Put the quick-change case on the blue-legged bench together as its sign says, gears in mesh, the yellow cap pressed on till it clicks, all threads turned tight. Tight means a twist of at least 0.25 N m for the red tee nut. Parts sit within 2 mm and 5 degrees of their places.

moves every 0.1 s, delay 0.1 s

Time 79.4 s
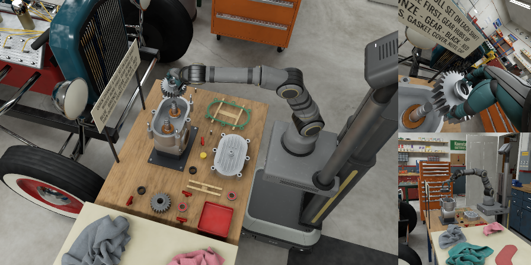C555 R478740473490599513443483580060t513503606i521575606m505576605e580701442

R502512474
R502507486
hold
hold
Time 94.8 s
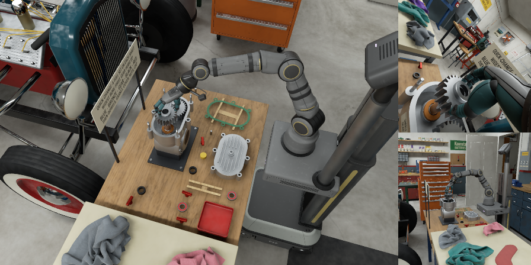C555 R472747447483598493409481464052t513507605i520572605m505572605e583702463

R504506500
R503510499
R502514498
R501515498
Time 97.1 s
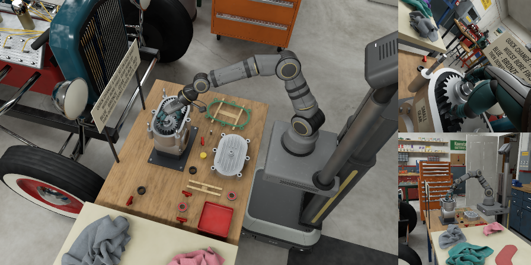C555 R473764448481598493409480465052t512508605i520572605m504572605e582703466

Rt500499500i500501500m500501500
Rt500499500i500501500m500501500
R501501499t500499500i500502500m500501500
Rt501498500i500502500m500502500
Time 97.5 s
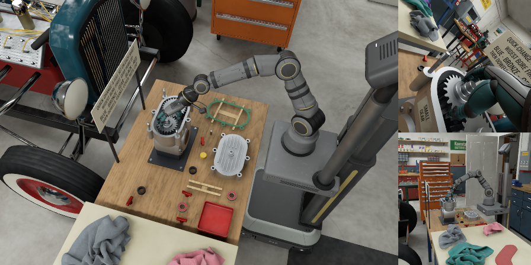C555 R473765447481598493409480465056t512505605i520573605m504574605e581704466

R501501499t501495499i500505500m500505500
Rt501489499i500510500m500511500
Rt501491499i500508500m501509500
Rt501496500i500503500m501504500
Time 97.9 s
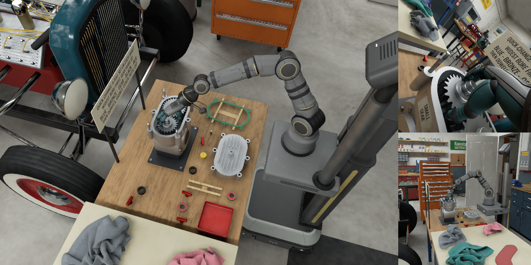C555 R473765447481598493409480465067t512500604i520579606m504579605e581704467

R501499499t500502501i500498500m501498500
R501494499t500504501i500496500m500496500
R501485499
R502473498
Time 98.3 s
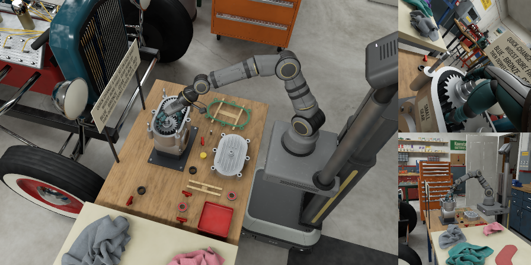C555 R473765448481598493409480465072t513497604i520581606m505582605e581704466

R505464498501499499500t500502500i500499500m500498500
R514462497501497498500t500507500i500493500m500492500
R526467496502495498500t500506500i500497500m500497500
R541481493502493497500t500509501i500496501m500495500
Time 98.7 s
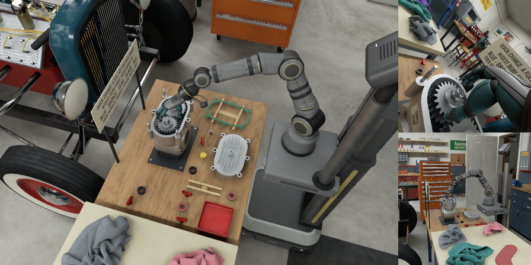C555 R474754447482598494409481463065t513500605i520578606m505578605e584702464

R551498489502492497500t499500500i500499500
R553519484502491496500t500503500i500497500m500495500
R548536481502490495500t500501499i500499499m500495500
R538549478502490495500i500498500
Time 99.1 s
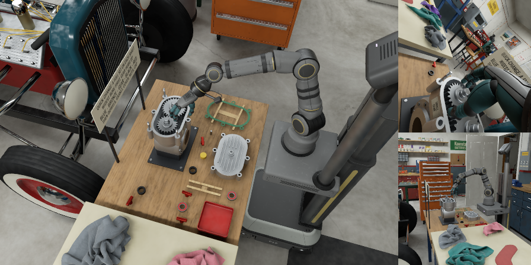C555 R489751445485599495412484455056t513505605i520574606m505573605e596696459

R529556476502490495500t500502500i500497500
R519560475502491496500t500514499i499492500m500493499
R511562474503491496500t500502500i500499500m501500500
R504563474503491496500t500506500i500498500m500498500
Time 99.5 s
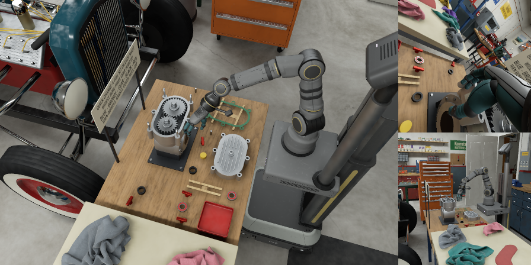C555 R500769438491600496417490445047t513510605i520570606m505568605e598695459

R499563474502491496500t500494500i500502500m500503500
R494564474502492496500t500496500m500502500
R491563476502492497500
R490559479502493497500
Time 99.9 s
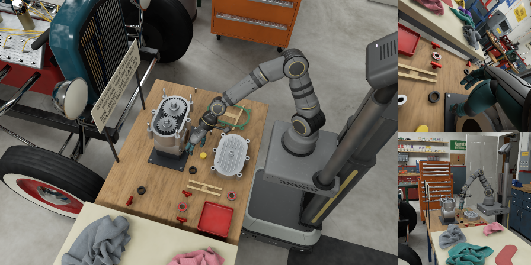C555 R500790430496600497423495437045t513511605i520569606m505569605e585702466

R491552483502494498500
R494540488502496498500
R496529492502497499500
R498517496501498500500
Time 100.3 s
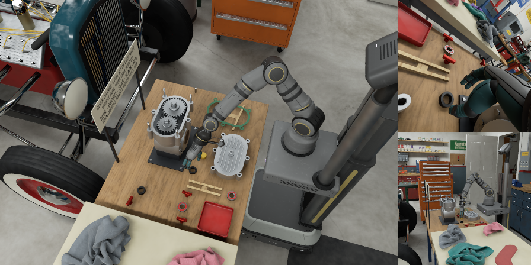C555 R497808424500600499427499431047t513510604i520570606m506569605e571712467

R500508498
hold
hold
hold
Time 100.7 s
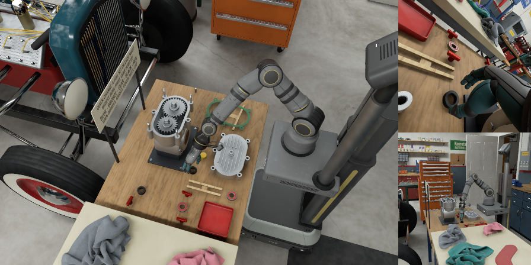C555 R496813423500600500429500430047t513510604i520570606m506569605e568714467

hold
hold
R500500499
hold
hold
R500500499
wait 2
R501508499
R501516499
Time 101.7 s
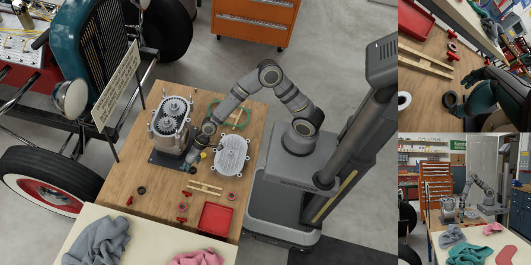C555 R496812423500600500429500430047t513510604i520570606m506569605e568714467

R501522499500500499500
R501521499t500503500i500498500m500497500
R501515499t500505500i500496500m500495500
R501509499t500505500
